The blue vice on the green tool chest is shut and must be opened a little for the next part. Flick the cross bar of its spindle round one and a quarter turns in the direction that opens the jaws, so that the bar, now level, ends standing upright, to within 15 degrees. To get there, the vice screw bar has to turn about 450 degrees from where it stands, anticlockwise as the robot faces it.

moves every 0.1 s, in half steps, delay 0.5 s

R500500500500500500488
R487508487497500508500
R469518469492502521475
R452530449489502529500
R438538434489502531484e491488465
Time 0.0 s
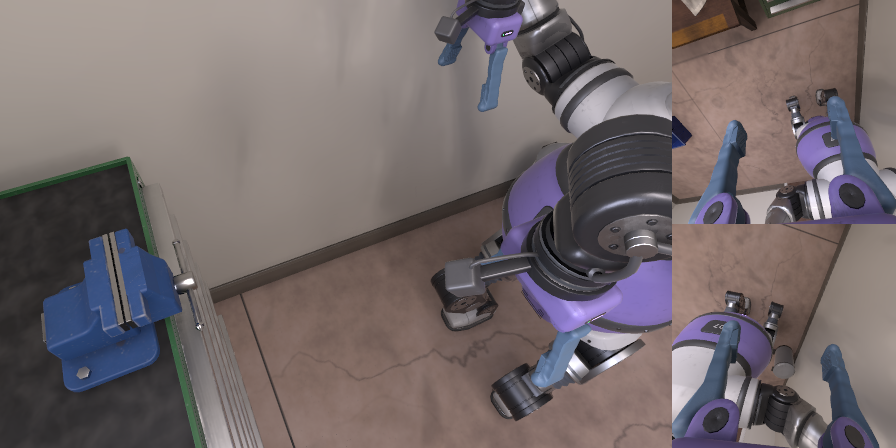C556 R552614397500600500460500592100e560577475 L545608297500600500460500592100e622571283

R429542425489504531500e488486455
R427540423487502531488e484492450
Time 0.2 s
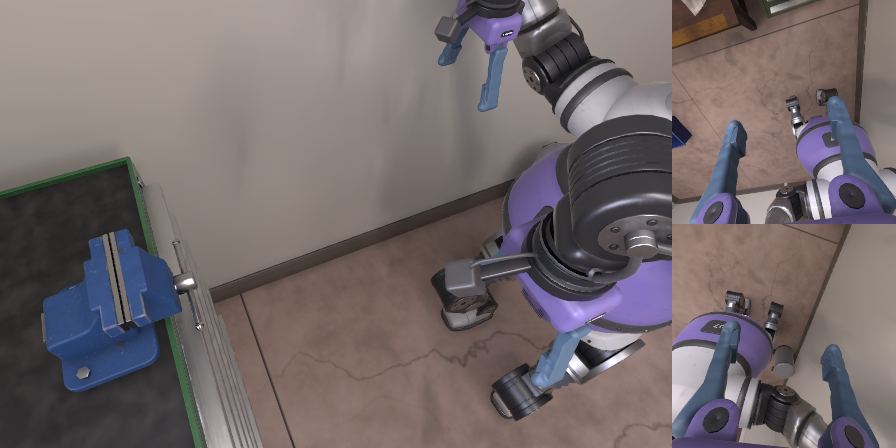C556 R551614397499600499460500592100e560577475 L545608297500600500460500592100e622571283

R427538425487502531500e483496450
R424538427487502531487e483496446
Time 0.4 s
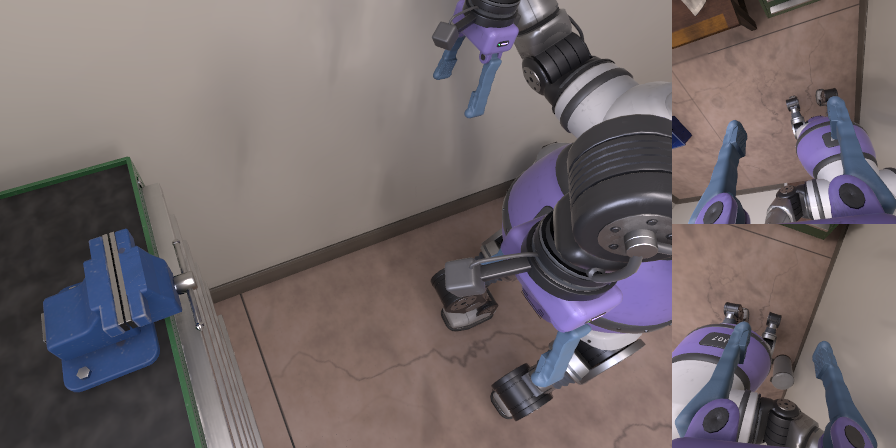C556 R547616392489599496461499592075e559576474 L545608297500600500460500592100e622571283

R424536427487502531500e483496442
R422536429487502531488e484500438
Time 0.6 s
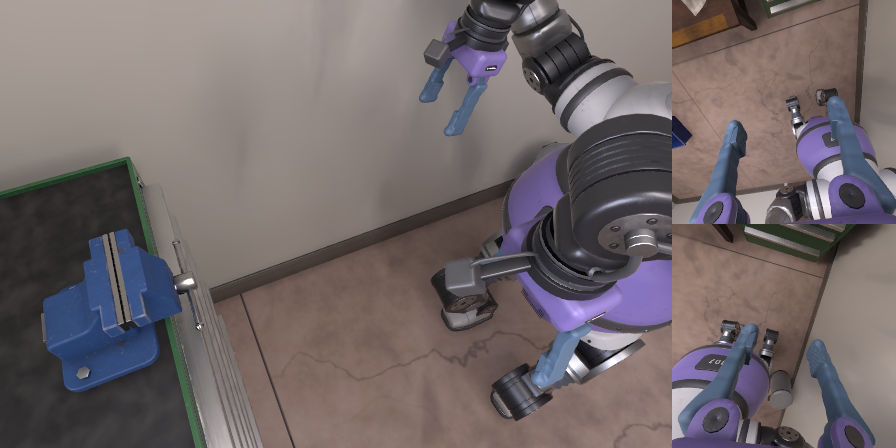C556 R540621385478597493462498592062e558575470 L545608297500600500460500592100e622571283

R420534428487502533500
R418532430487502533487
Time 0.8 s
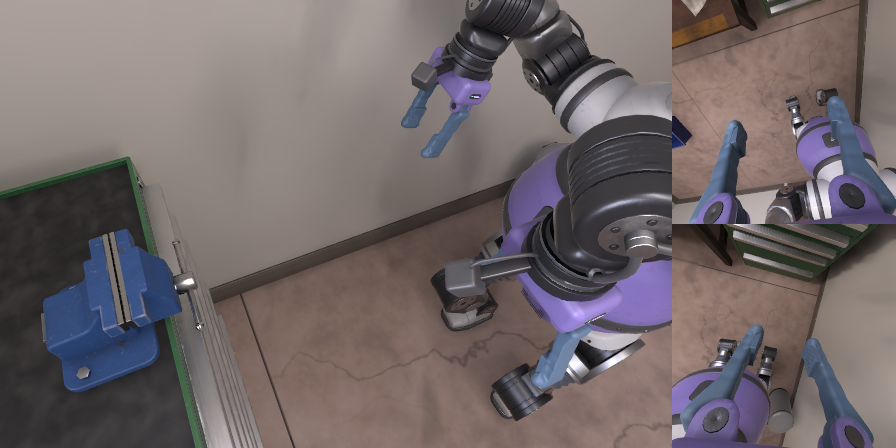C556 R532626376467594489463498593050e556574464 L545608297500600500460500592100e622571283

R418528432487502531500
R416528432487502531487
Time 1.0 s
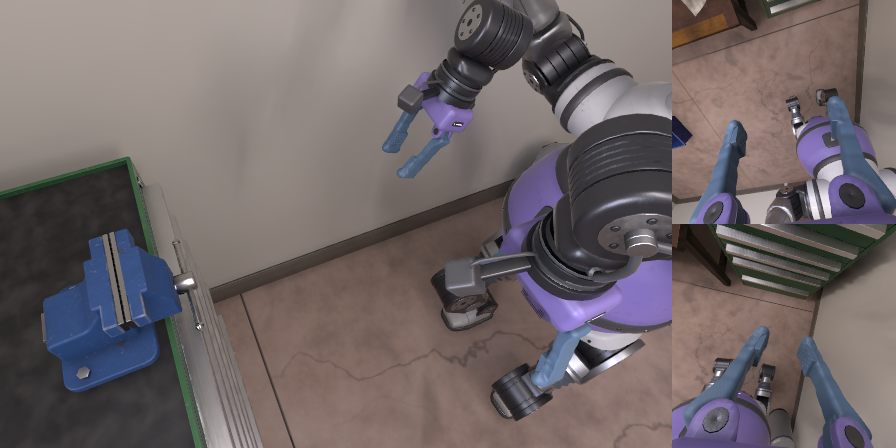C556 R523630368456589485464498593037e554574457 L545607297500600500460500592100e622571283

R414524434487502533500
R412522436487502533500e470546435
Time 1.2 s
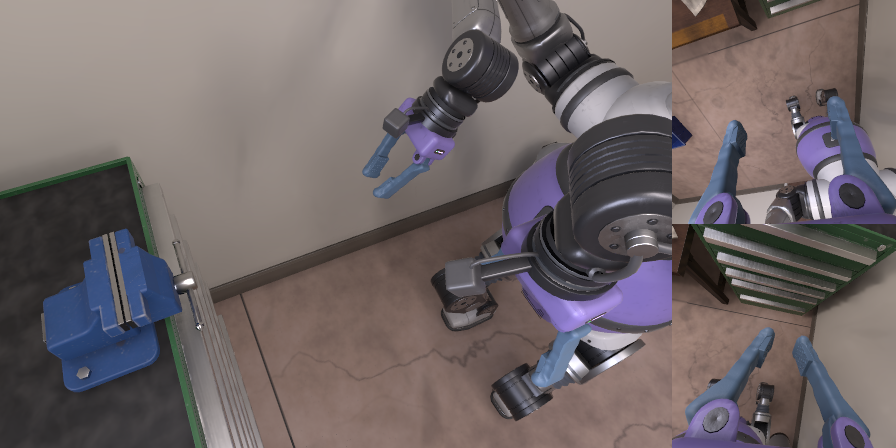C556 R514634360446582482465497594025e552574450 L545608297500600500460500592100e622571283

R409520437487504531500e463560440
R407516439487504531500e461574444
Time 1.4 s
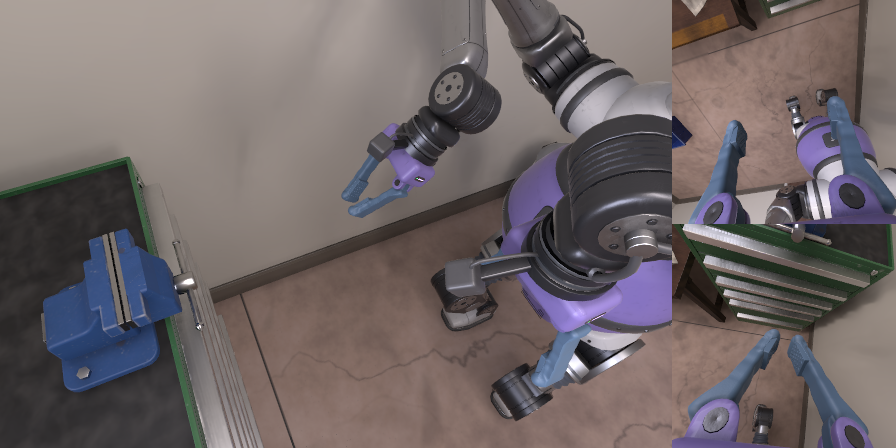C556 R505637352437574479466497594012e550575443 L545608297500600500460500592100e622571283

R411510446487502533500e469570449
R416506454487502533500
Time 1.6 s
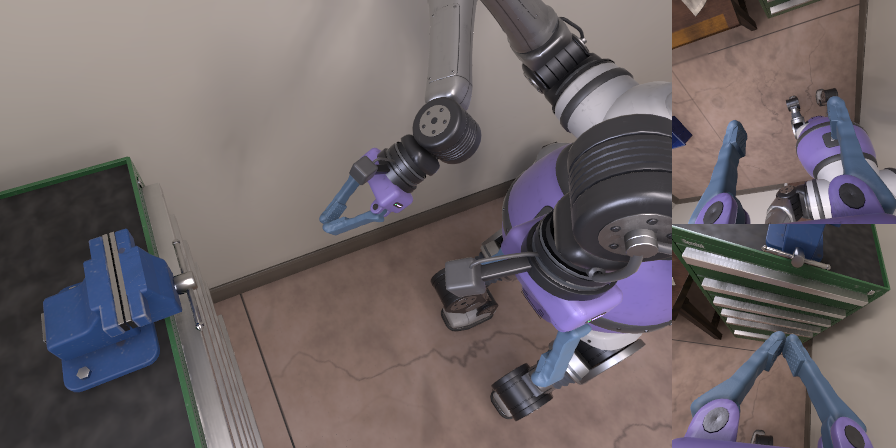C556 R496640345428566477467497594000e547577435 L545608297500600500460500592100e622571283

R429500465487502533500
R444498475487502533500
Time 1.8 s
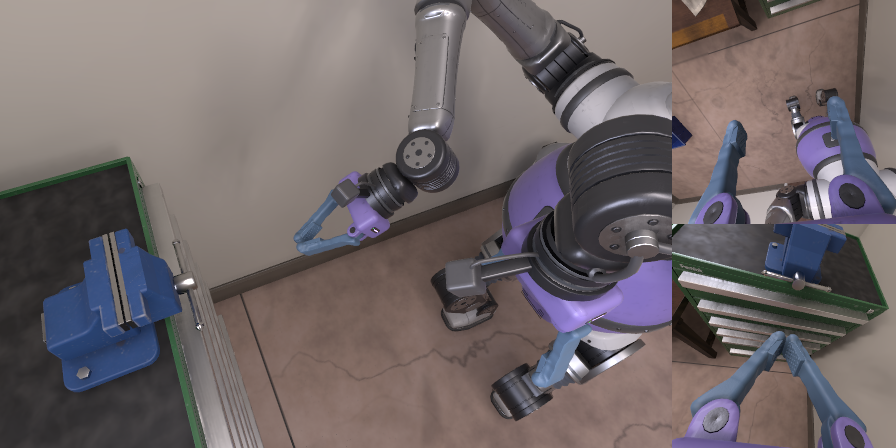C556 R486643338421556475468498595000e544582428 L546608297500600500460500592100e622571283

R463498487492502523500
R484498495
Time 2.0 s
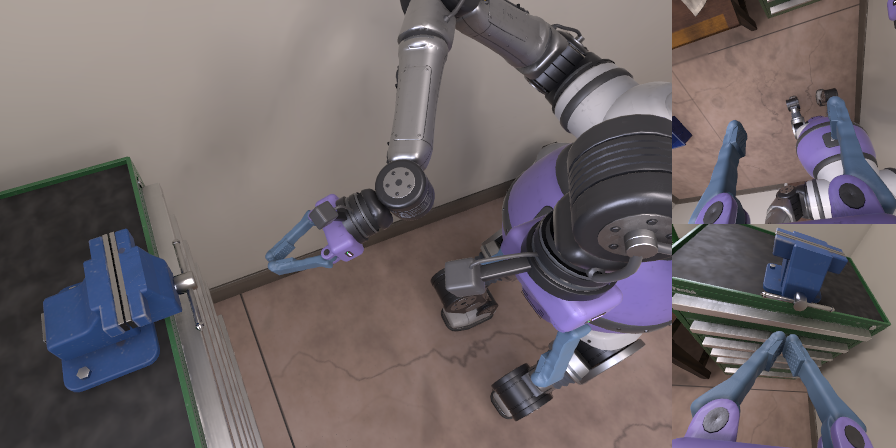C556 R476644331415545474470498595000e540590421 L545608297500600500460500592100e622571283

R496496500498500504500
hold
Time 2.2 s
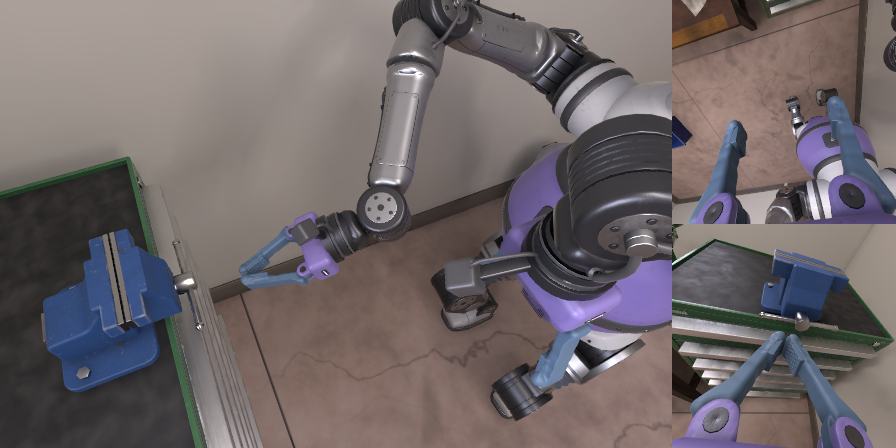C556 R467645326410533472470499596000e538597415 L545608297500600500460500592100e622571283

hold
R496500500
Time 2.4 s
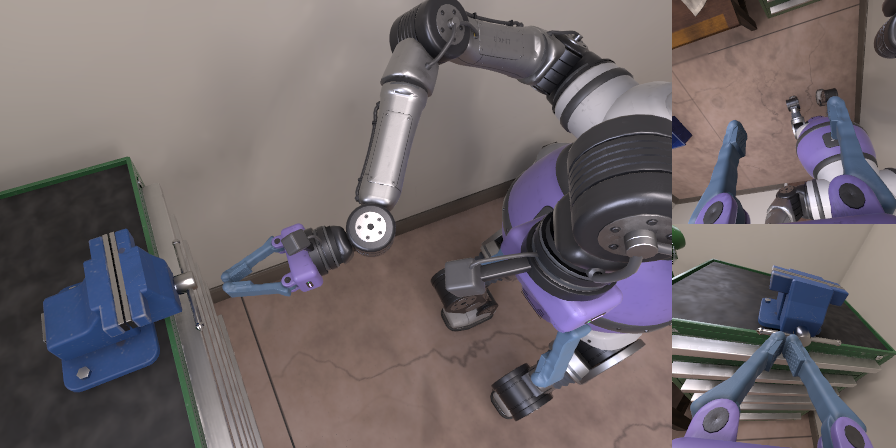C556 R462645324407522472471500596000e537602411 L545608297500600500460500592100e622571283

R479498488
R462500476
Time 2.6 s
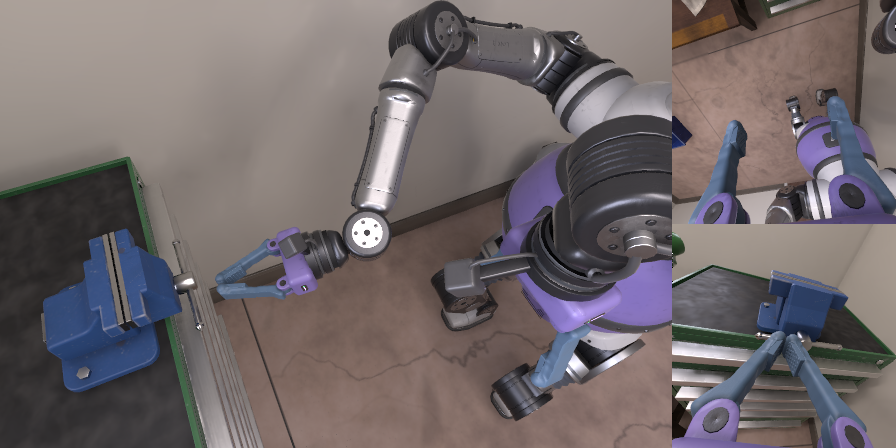C556 R461644324406520472471500596000e537603410 L545608297500600500460500592100e622571283

R457506470
R461514470
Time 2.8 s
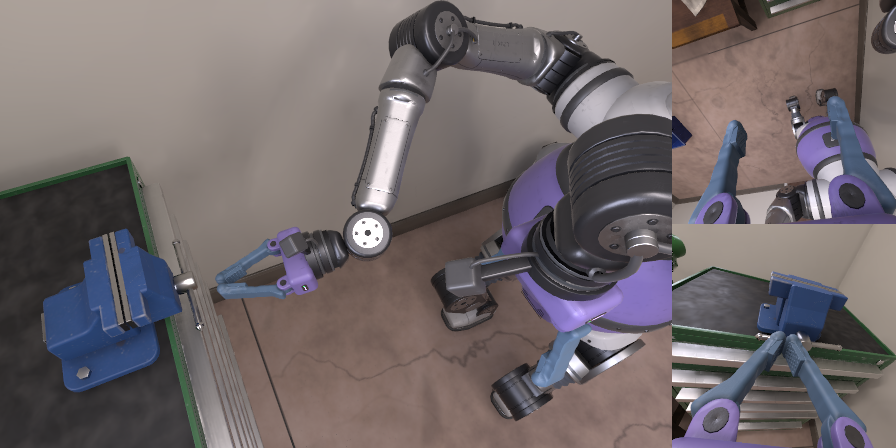C556 R461644324406519472471500596000e537603410 L545608297500600500460500592100e622571283

R476526476
R492542483
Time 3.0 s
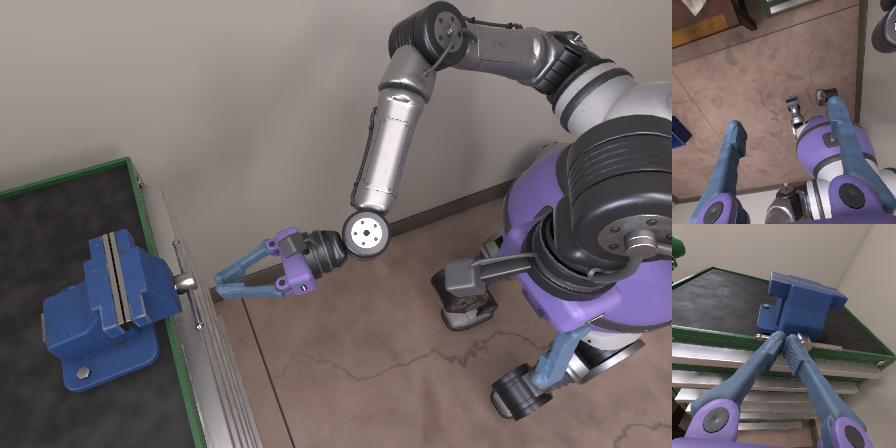C556 R461644324406519472471500596000e537604410 L545608297500600500460500592100e622571283

R497562494
R495584508
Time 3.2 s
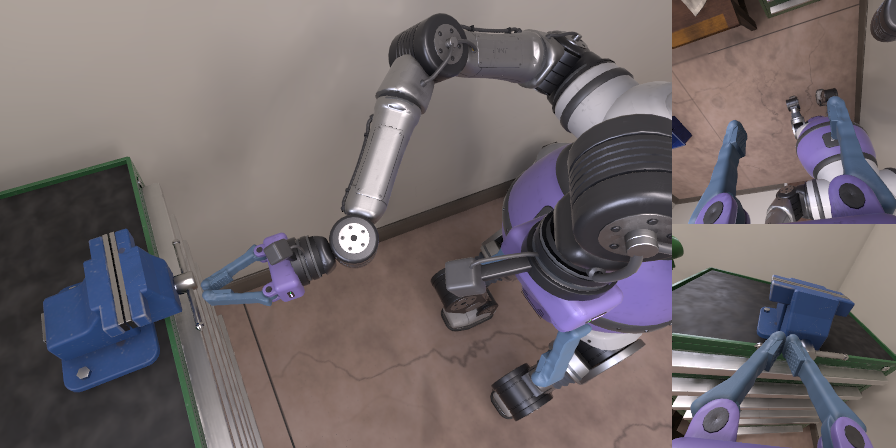C556 R455644320406519472471500596000e537607406 L545608297500600500460500592100e622571283

R485590527
R478580544
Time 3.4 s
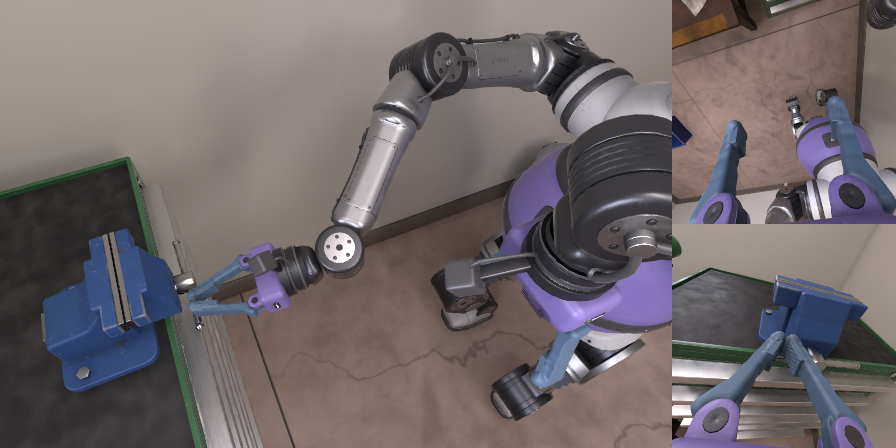C556 R451646317406519472471500596000e537611402 L545608297500600500460500592100e622571283

R470554566
R467530579
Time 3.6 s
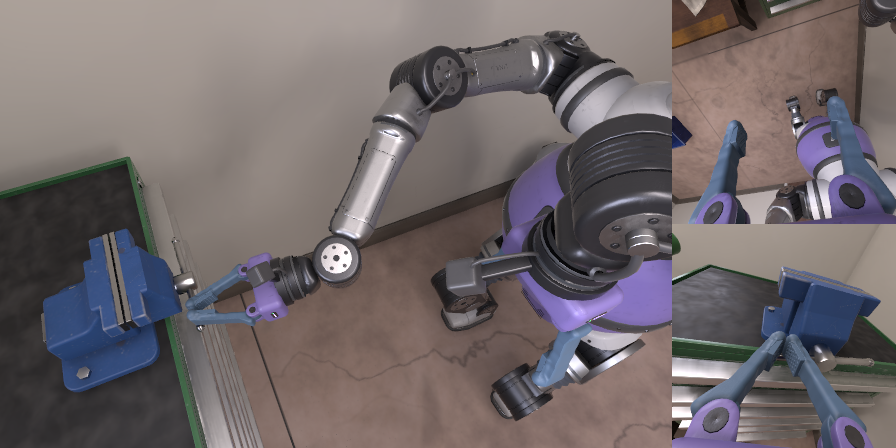C556 R451650316406518472471500596000e538615399 L546607297500600500460500592100e622571283

R464498583
R464474583e477476574
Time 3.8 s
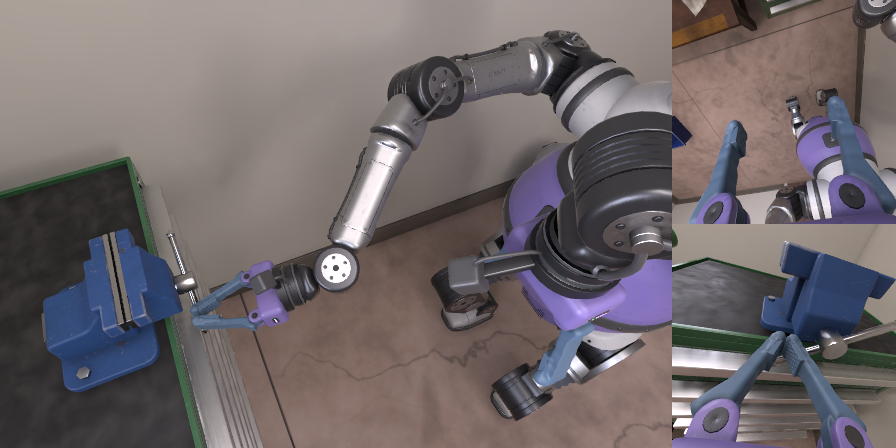C556 R450659317406518472471500596000e537619399 L546607297500600500460500592100e622571283

R469448569e486466569
R477428554e495456554
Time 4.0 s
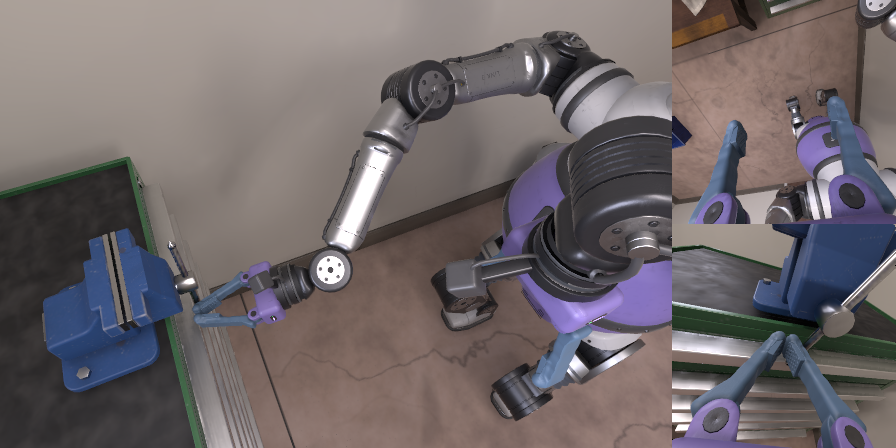C556 R448666322406519471471500596000e535623402 L546608297500600500460500592100e622571283

R487414531
R497408508
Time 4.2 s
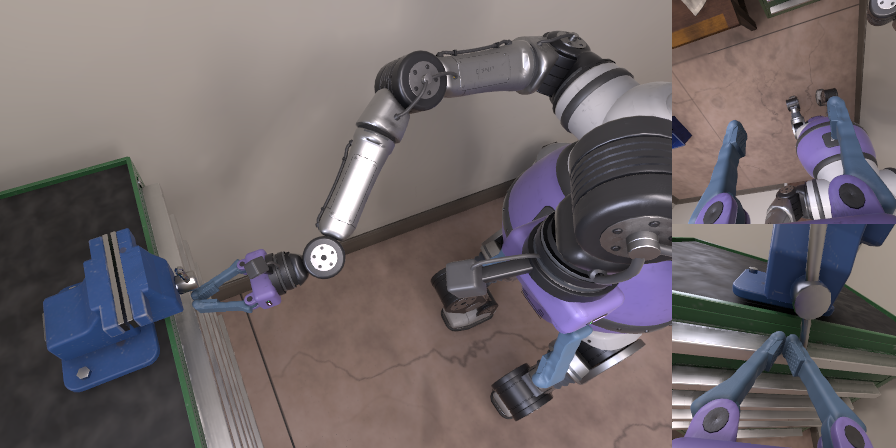C556 R445668330406519471470500595000e532622407 L546608297500600500460500592100e622571283

R510408481
R520416458
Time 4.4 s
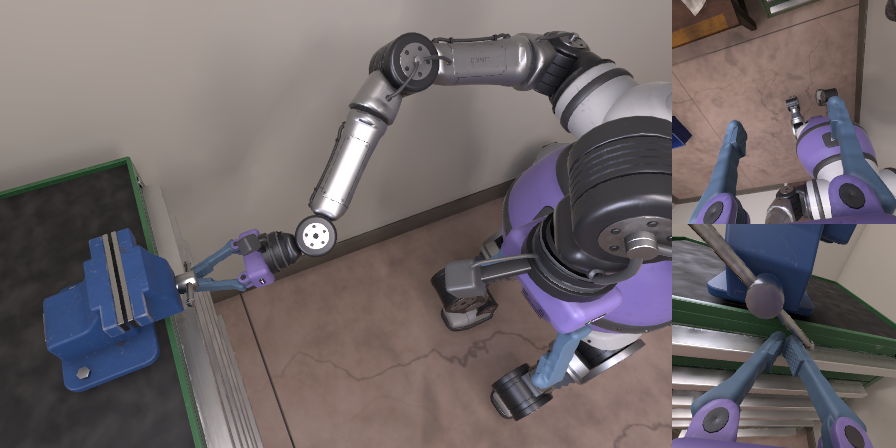C556 R442665338406519471470500595000e530620415 L545608297500600500460500592100e622571283

R530436436
R535466423
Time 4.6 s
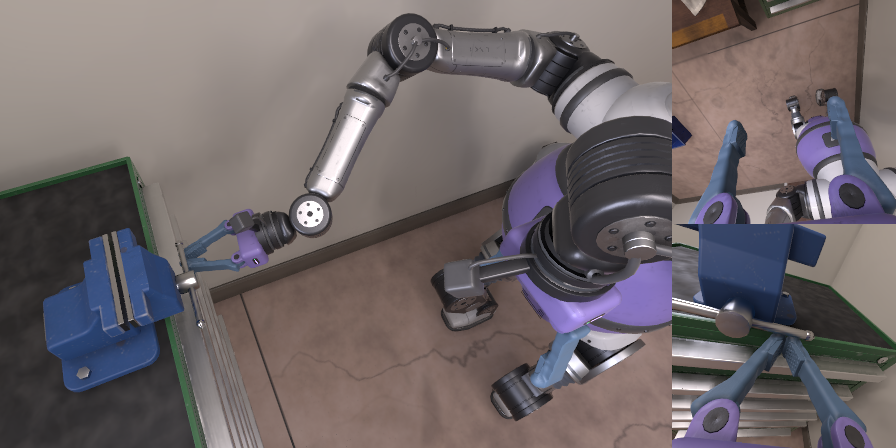C556 R440658342406520471470500595000e529615421 L545608297500600500460500592100e622571283

R536498419
R536522417
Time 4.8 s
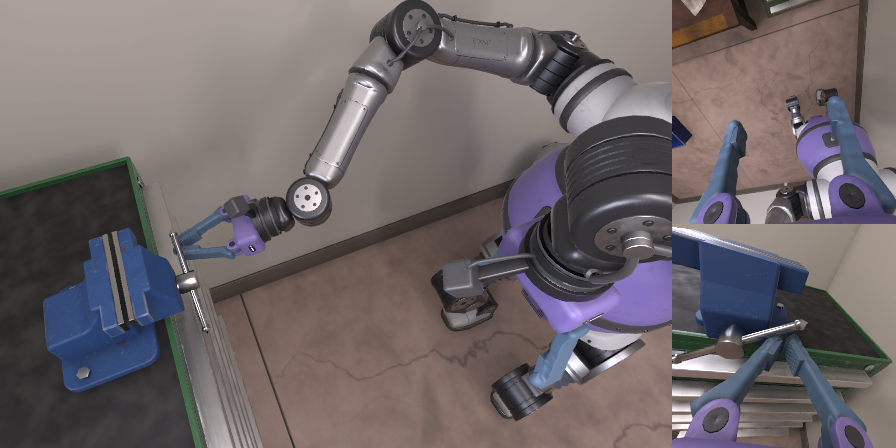C556 R440649342406520472471500596000e530610423 L545608297500600500460500592100e622571283

R533550427
R525570444
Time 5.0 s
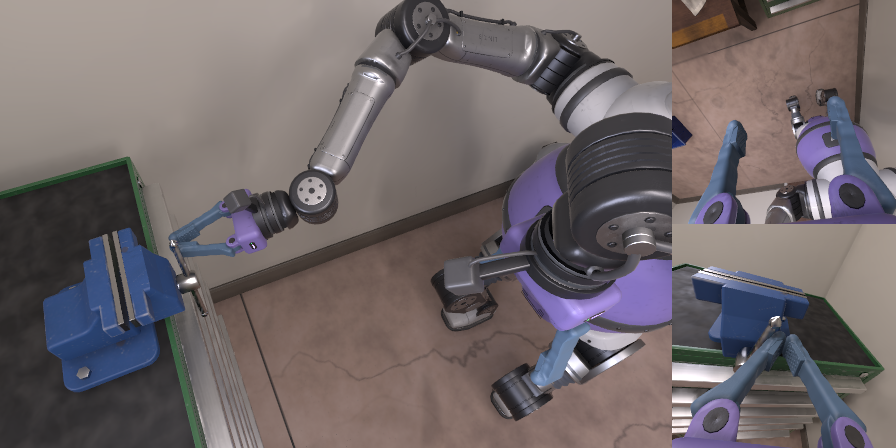C556 R443641337406519472471500596000e532606420 L545607297500600500460500592100e622571283

R515584467
R507592489
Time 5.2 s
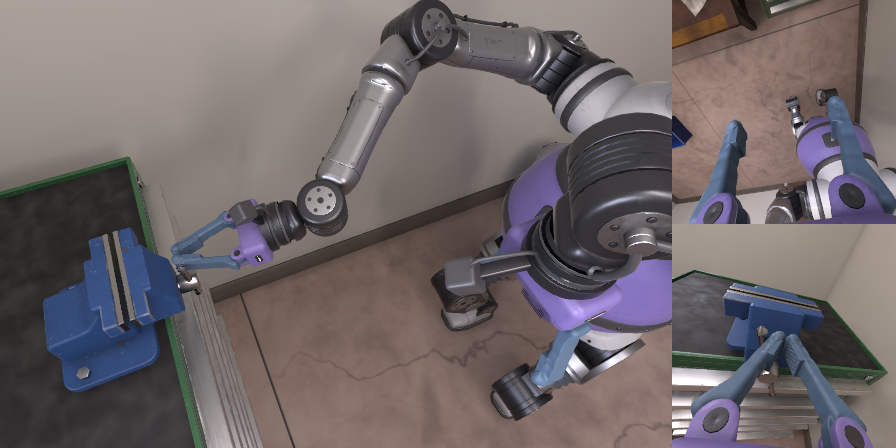C556 R446638330406519472472500596000e534606415 L545607297500600500460500592100e622571283

R497592514
R487586533
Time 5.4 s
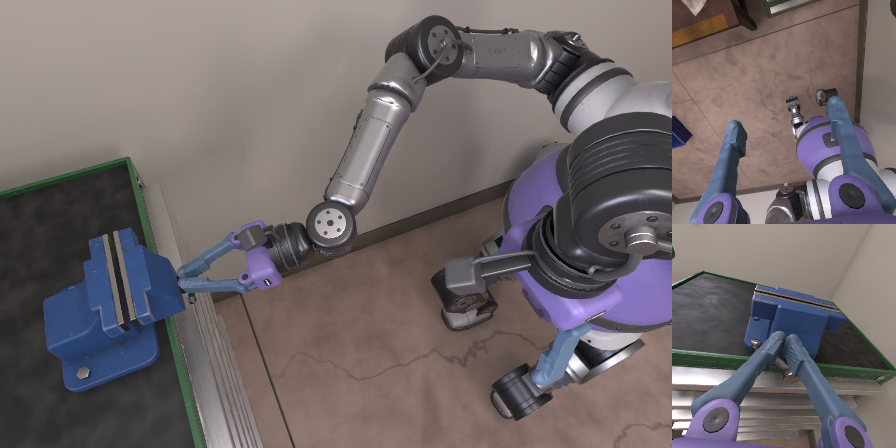C556 R449641322406519473472500596000e536608408 L546607297500600500460500592100e622571283

R484562539
R487536535
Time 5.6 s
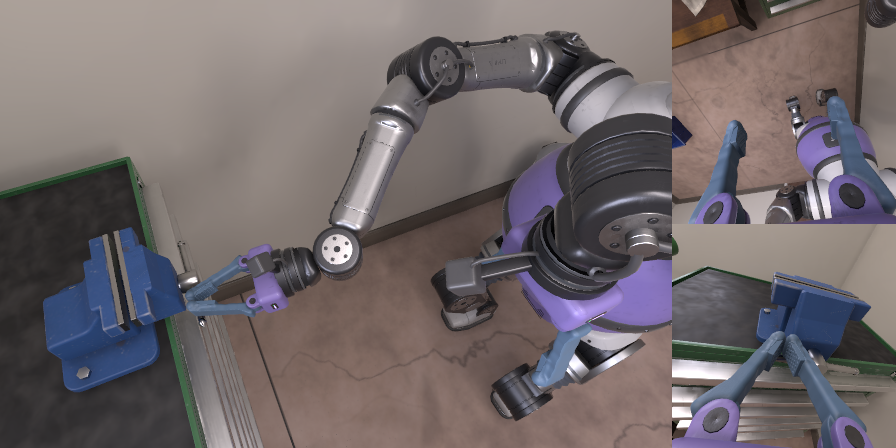C556 R451649317406518473472500596000e537613402 L546607297500600500460500592100e622571283

R492512519
R497506508
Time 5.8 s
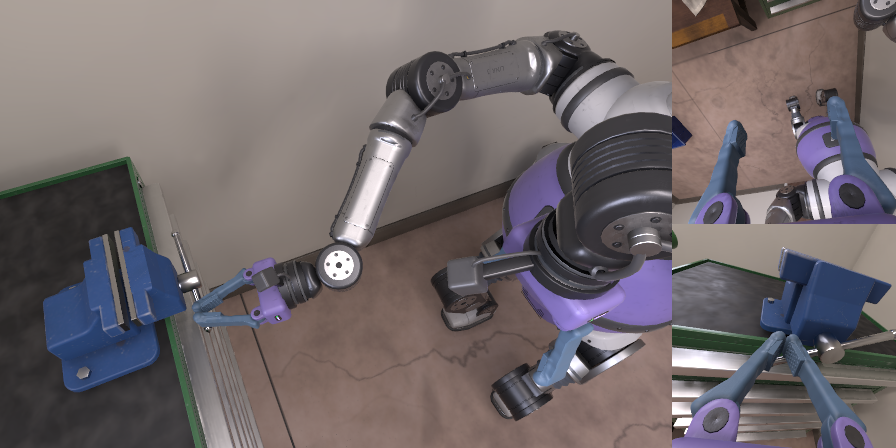C556 R451655317405518472472500596000e536619400 L546607297500600500460500592100e622571283

hold
hold
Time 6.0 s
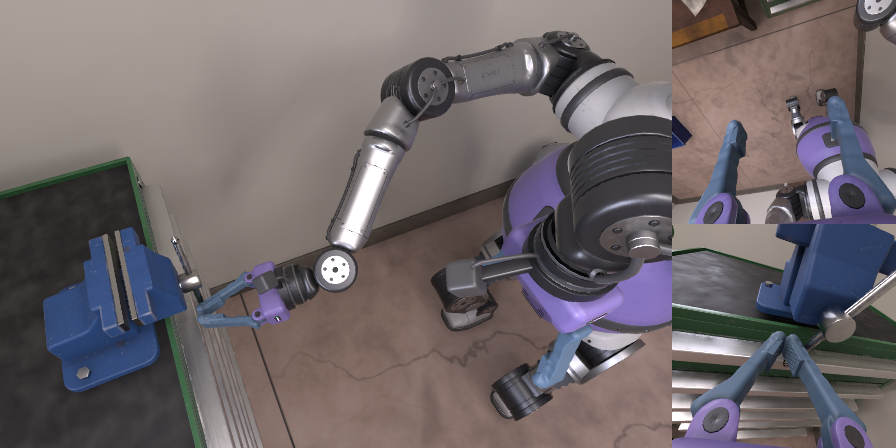C556 R450665321406519472471500596000e535622402 L546608297500600500460500592100e622571283

R522500504
R545500510e499470516
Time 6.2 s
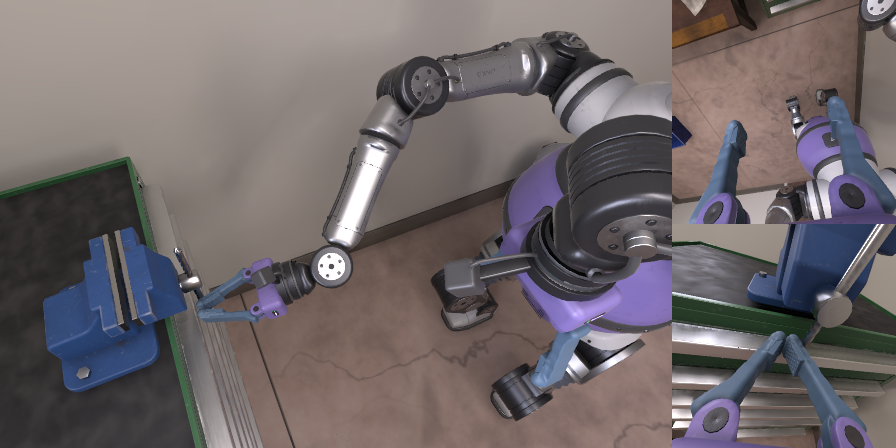C556 R449668325406519472471500596000e533623405 L545608297500600500460500592100e622571283

R565496516e500458522
R578494521500500500540
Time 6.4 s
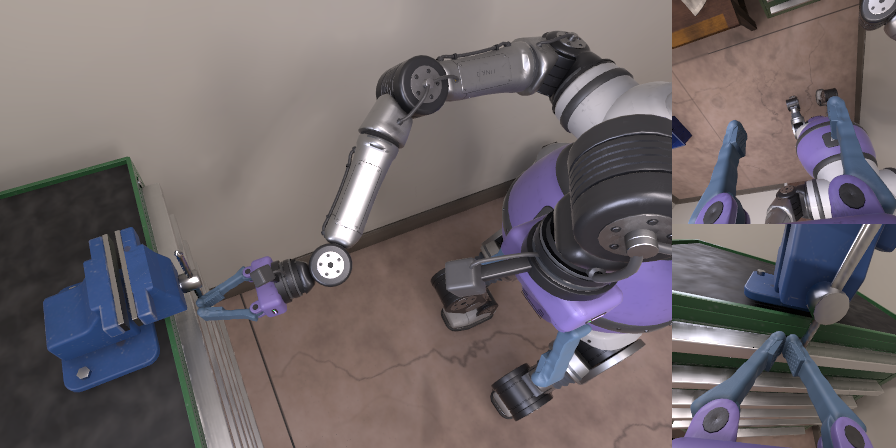C556 R449668325406519472471500596000e533623405 L545608297500600500460500592100e622571283

R580492521500500500540
R573490519500500500540
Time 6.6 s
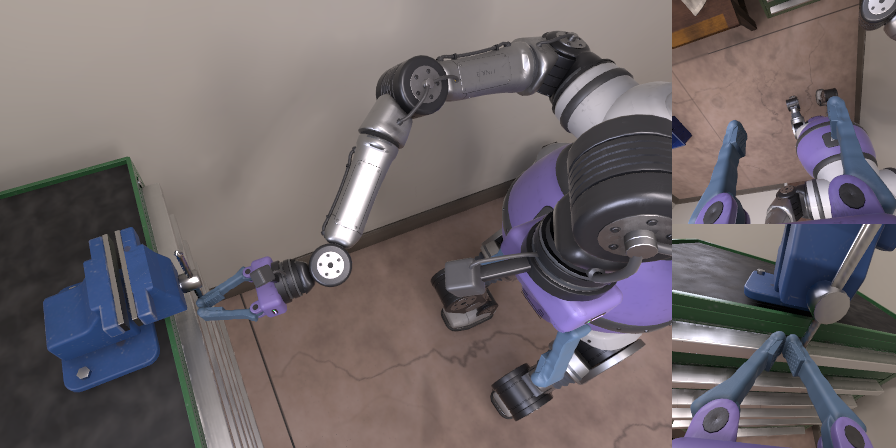C556 R449668325406519472471500596000e533623405 L545608297500600500460500592100e622571283

R557492511500500500540
R537494507500502500540
